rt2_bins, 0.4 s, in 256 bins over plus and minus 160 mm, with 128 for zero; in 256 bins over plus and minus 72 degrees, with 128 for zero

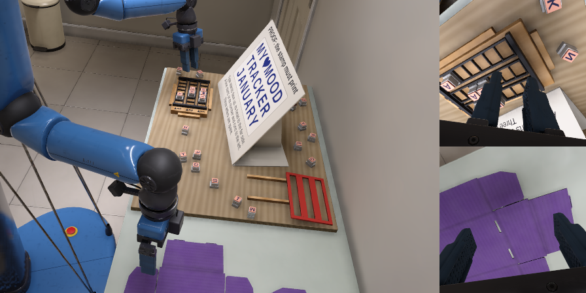R 300 -419 127, 0 0 -100, 50 87 0, 94. L 551 286 101, 10 -18 -98, 88 48 0, 28. Base. Camera 198 -880 839, 30 68 -67, 95 -30 12

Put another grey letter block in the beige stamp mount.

0 128 128 128 128 128 128 0 121 184 116 118 123 175 179 128 128 128
